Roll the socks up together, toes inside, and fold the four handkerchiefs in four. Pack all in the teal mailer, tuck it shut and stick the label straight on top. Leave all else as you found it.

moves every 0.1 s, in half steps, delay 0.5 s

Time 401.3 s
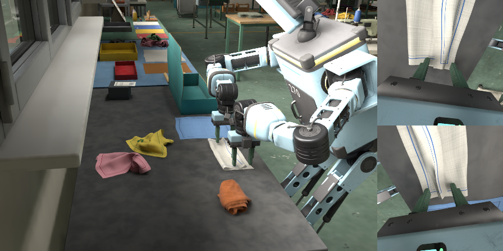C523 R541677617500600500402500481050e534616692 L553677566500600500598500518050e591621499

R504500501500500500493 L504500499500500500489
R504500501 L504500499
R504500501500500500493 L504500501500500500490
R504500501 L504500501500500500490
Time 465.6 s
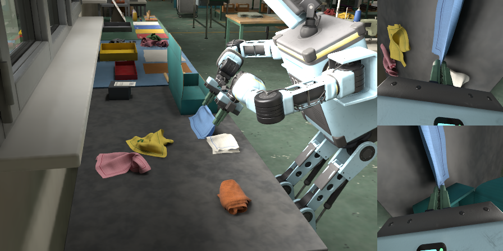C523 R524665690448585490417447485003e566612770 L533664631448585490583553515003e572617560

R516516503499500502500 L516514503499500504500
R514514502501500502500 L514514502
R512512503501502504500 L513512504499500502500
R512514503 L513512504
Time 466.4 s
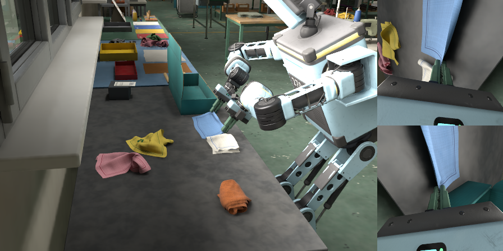C523 R533673691443582490420442485003e570617772 L541672632444582489581557515003e573623561

hold
R500498500500500500510 L500500500500500500510
R500496500 L500496500
R500494500500500500522 L500492500500500500515
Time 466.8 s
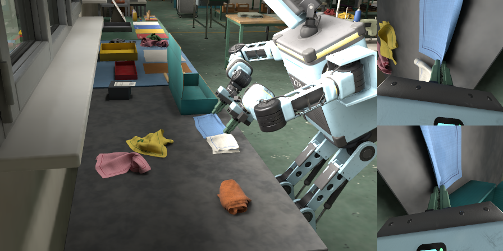C523 R535675691442581490420441486003e571618772 L543674633442581489580559514003e574625562

R500492500 L500492500
R500490500500500500514 L500492500500500500514
R502490501 L502492501
R502490501501500498510 L502490501501500498510
R502482499502500486500 L502482501502500486500
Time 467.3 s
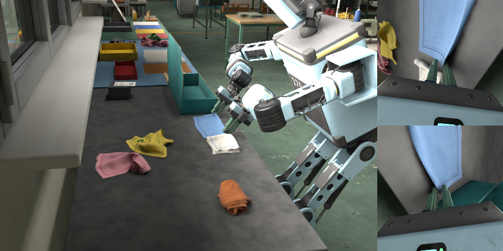C523 R535675691442581490420441486020e571618772 L543674633442581489580559514020e574624562

R503472497505500474510 L504472499505500474510
R506466495507500469500 L506466500507500469500
R506466493505502468500 L504466499505498468500
R501476488500514477500 L496472486505494476500e499480489
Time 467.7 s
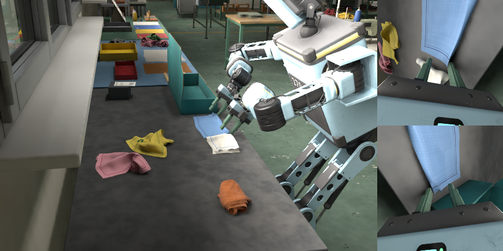C523 R535673691442581490420441486047e571617773 L543672633443581489580558514047e573623562

R497488482496528486500 L489478474504492487500e504482478
R494496477494534492500 L485482466504490493500e508488473
R494496477494534492500 L482484468504488493500e507490475
R494496479494534492500e475500470 L482484468502488492500
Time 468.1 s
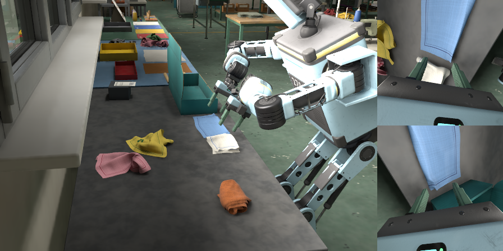C523 R536667691456589493412455484060e568613771 L544667633456589492588545516060e573621560

R491494481494534492500 L484482468502488492500
R494496479496534493500 L485484466504488493500
R494494477496534493500 L483484466504488493500
R494494479494534492500 L483484466504490493500
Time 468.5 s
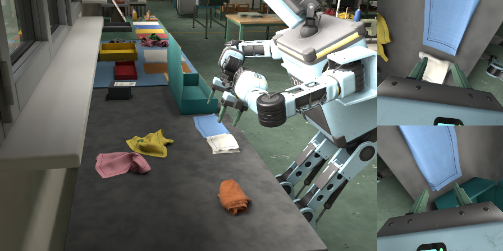C523 R535664687467594498406467504060e561613763 L542661627469595493592532524060e574617555

R494494479494534492497 L484482468504490493500
R494496479496534493500 L485482466502488492500
R492496477493534494500 L485482466502488492500
R494496477493532494500 L483484466502488492500
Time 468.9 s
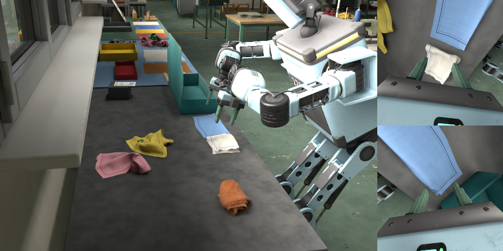C523 R534663683473596502408473529060e556613756 L539657620475597493591526533060e576615551

R494494479494532492500 L482484468504488493500
R494494479496534493500e487498473 L484484468504490493500
R494496477496534493500 L484482468502490492500
R494494477494534492500 L484482468502488492500
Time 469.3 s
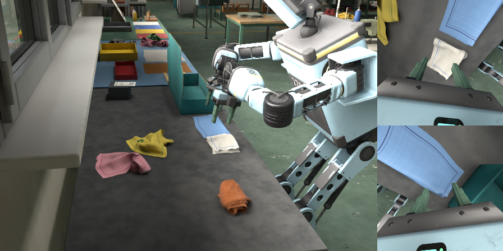C523 R532662679478597504416479550057e553614752 L536654614480598494589521540060e577613548

R494494477494534492500 L484484468504488493500
R494494477494534492500 L485484466504488493500e507476483
R494496477494534492500 L485482466502488492500e504464485
R492496477494534492500 L484482468502488492500e503472490
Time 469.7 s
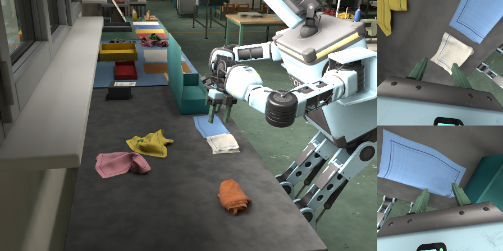C523 R531660673485599505433486573057e550615744 L532650606487599495586514549060e579611544

R492494477496532493497 L484482470504490493500
R494494477495532494500 L482482468504490493500
R496494478493532494500 L484484468502490492500
R496496486497520495500 L491490481501492496500
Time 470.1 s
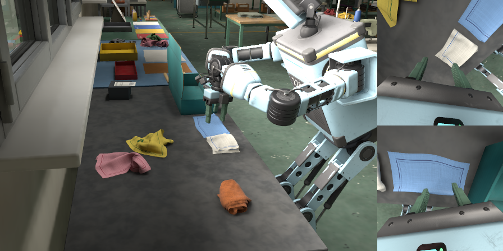C523 R529659668493600504453493588057e549616739 L528646599493600497582507557060e580606541

hold
hold
hold
R502524501498500501503
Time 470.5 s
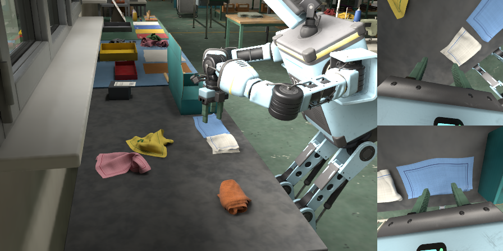C523 R528658663498600501477498597054e547617735 L525642592499600500578501563060e580604541

R502550501498500501504
R502560501500500500500
R502556501e506520500
R504556499e508518502
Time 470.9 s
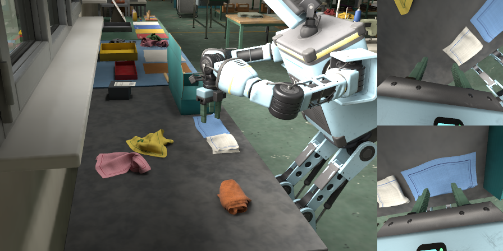C523 R527658662500600501482499598054e547617734 L524641590500600500576500565060e580603540

R504552501
R502534501
R500512500500500500503
hold
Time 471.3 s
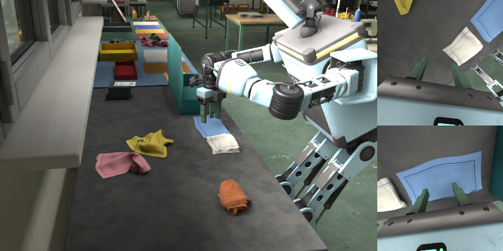C523 R528667662500600500482500598058e549623735 L524641590500600500576500565060e580603540

hold
hold
hold
R500502500
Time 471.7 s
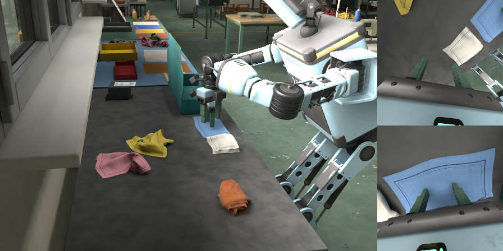C523 R528676662500600500482500598058e550626735 L524641590500600500576500565060e580603540

R500508500
R500512500
R500512500
R500508500
R500508500500500500497
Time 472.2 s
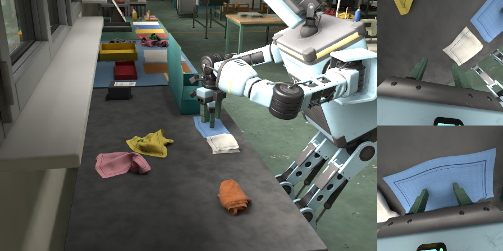C523 R528676662500600500482500598061e550626735 L524641590500600500576500565060e580603540

R500510500
hold
R500508500
hold
